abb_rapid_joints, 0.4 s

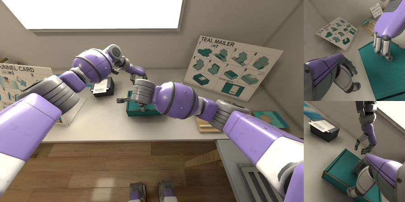R joints 72 19 -71 111 21 -98 74, 455 22 887, -7 0 -100, 100 -1 -7, 48, tips 15 16 124, 21 79 126, 4 78 125, -12 78 121. L joints 90 17 -66 49 94 -66 -60, 613 42 887, 0 0 -100, -16 99 0, 26, tips 15 -26 124, 21 -67 125, 4 -68 125, -12 -68 122. Torso joints 453. Base. Camera 150 -5 1329, 59 -4 -80, -7 -100 0
T_ROB_R: MoveAbsJ [72.4,18.6,-70.6,111.0,21.2,-98.3,73.6], vmax, fine, tool0;
T_ROB_R: g_MoveTo 47.5;
T_ROB_R: Set_thumb [15.1,15.9,124.2];
T_ROB_R: Set_index [20.9,78.9,125.7];
T_ROB_R: Set_middle [4.2,77.8,125.2];
T_ROB_R: Set_ring [-12.1,78.3,121.5];
T_ROB_L: MoveAbsJ [90.4,16.9,-66.3,48.6,94.2,-66.4,-60.3], vmax, fine, tool0;
T_ROB_L: g_MoveTo 25.9;
T_ROB_L: Set_thumb [15.3,-26.4,124.3];
T_ROB_L: Set_index [21.4,-66.9,125.1];
T_ROB_L: Set_middle [3.7,-67.8,125.3];
T_ROB_L: Set_ring [-12.3,-67.8,121.7];
Set_torso [452.9];
Set_base [0.0,0.0,0.0];

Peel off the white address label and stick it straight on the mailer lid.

T_ROB_R: MoveAbsJ [72.1,18.8,-70.7,110.7,21.0,-97.7,73.5], vmax, fine, tool0;
T_ROB_R: g_MoveTo 47.7;
T_ROB_R: Set_thumb [14.7,16.2,124.2];
T_ROB_R: Set_index [21.0,79.0,125.8];
T_ROB_R: Set_middle [4.3,77.7,125.2];
T_ROB_R: Set_ring [-12.1,78.5,121.5];
T_ROB_L: MoveAbsJ [91.1,18.6,-65.8,50.5,94.4,-67.7,-59.5], vmax, fine, tool0;
T_ROB_L: g_MoveTo 26.2;
T_ROB_L: Set_thumb [15.8,-26.1,124.0];
T_ROB_L: Set_index [21.4,-66.8,125.2];
T_ROB_L: Set_middle [3.7,-67.8,125.2];
T_ROB_L: Set_ring [-12.3,-67.9,121.7];
Set_base [0.0,-0.2,0.0];
